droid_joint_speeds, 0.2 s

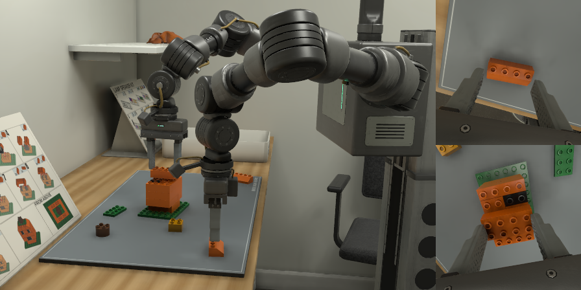R joints 109 -17 -123 59 -65 35 -83, 579 53 912, 0 0 -100, 95 -32 0, 57. L joints 109 43 -126 116 -64 3 -25, 463 321 839, 0 0 -100, -8 -100 0, 61. Torso joints 663. Base. Camera 534 1391 1242, -7 -98 -20, -100 6 2

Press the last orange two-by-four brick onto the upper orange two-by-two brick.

[-0.03, 0.00, 0.00, 0.00, 0.01, -0.03, 0.01, 0.58, 0.00, 0.01, 0.00, 0.00, 0.00, 0.00, 0.00, 0.44, 0.000, 0.000, 0.000, 0.00]
